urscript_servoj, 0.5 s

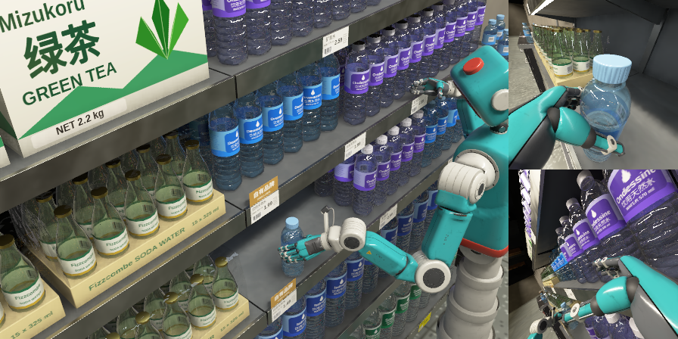R joints 31 28 21 124 -71 70 -126, 287 -121 328, -24 97 5, 93 21 28, 63, tips 10 -8 81, 14 69 82, 3 70 83, -8 70 80, -19 69 68. L joints -1 22 44 115 24 -62 67, 322 405 96, 81 -16 -57, -19 -98 0, 63, tips 10 8 81, 14 -70 82, 2 -70 83, -8 -70 80, -18 -68 68. Torso joints 367. Camera -347 1164 988, 60 -58 -55, -71 -70 -5
servoj([0.5476, 0.4845, 0.3614, 2.1577, -1.2450, 1.2159, -2.1925]) # right
rq_move(0) # right
set_thumb([0.010, -0.008, 0.081]) # right
set_index([0.014, 0.069, 0.082]) # right
set_middle([0.003, 0.070, 0.083]) # right
set_ring([-0.008, 0.070, 0.080]) # right
set_little([-0.019, 0.069, 0.068]) # right
servoj([-0.0212, 0.3825, 0.7762, 2.0136, 0.4171, -1.0736, 1.1767]) # left
rq_move(0) # left
set_thumb([0.010, 0.008, 0.081]) # left
set_index([0.014, -0.070, 0.082]) # left
set_middle([0.002, -0.070, 0.083]) # left
set_ring([-0.008, -0.070, 0.080]) # left
set_little([-0.018, -0.068, 0.068]) # left
set_torso([0.367])

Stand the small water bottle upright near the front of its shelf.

servoj([0.5471, 0.4846, 0.3621, 2.1587, -1.2448, 1.2158, -2.1919]) # right
servoj([-0.0934, 0.3757, 0.8495, 2.0689, 0.4866, -1.0865, 1.1569]) # left
set_thumb([0.010, 0.009, 0.081]) # left
set_index([0.014, -0.069, 0.082]) # left
set_little([-0.018, -0.069, 0.068]) # left
